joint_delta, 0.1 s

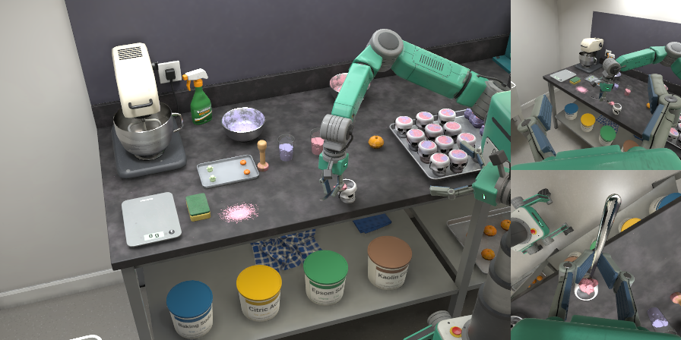R joints 117 30 59 94 112 68 5, 551 -190 140, 5 6 -100, 76 -65 0, 8. L joints 146 70 67 141 66 18 79, 395 147 465, 59 -80 -7, -74 -58 36, 116. Torso joints 362. Base. Camera 977 1113 1322, -12 -77 -63, -98 19 -4

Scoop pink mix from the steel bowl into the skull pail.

R518548498553479470510492 L500498503501497503505500 B500500500
